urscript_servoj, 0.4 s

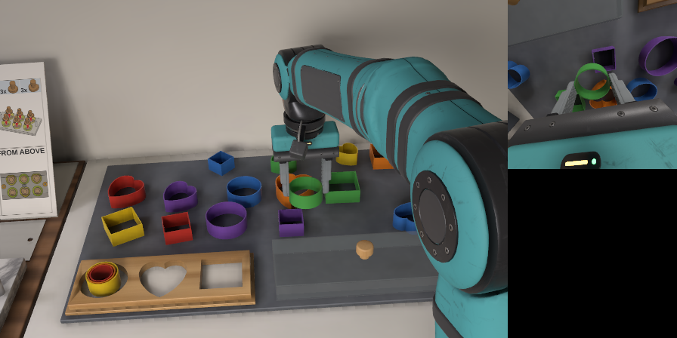R joints -4 5 104 0 71 10, 689 40 86, 0 0 -100, 10 99 0, 59. Camera -168 233 734, 82 -10 -57, -16 -99 -6
servoj([-0.0647, 0.0818, 1.8223, -0.0040, 1.2365, 0.1704])
rq_move(117)

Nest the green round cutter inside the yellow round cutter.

servoj([-0.2971, 0.0609, 1.8468, 0.0052, 1.2324, 0.4000])
rq_move(139)
